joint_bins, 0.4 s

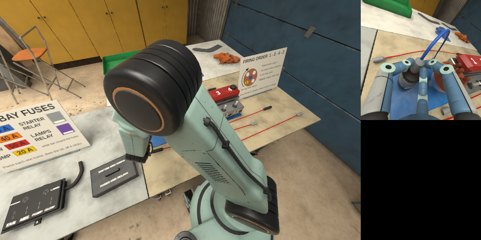R joints -47 32 129 74 -67 79, 459 193 167, 86 -34 -37, -40 -91 -9, 13, tips 0 -24 148, 11 6 147, 1 6 141. Torso joints 305. Base. Head -20 55. Camera 38 185 697, 54 -20 -82, -34 -94 0

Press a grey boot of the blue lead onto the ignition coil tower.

127 126 128 129 128 126 18 128 99 135 142 137 135 112 145 138 128 128 128 128 128 128
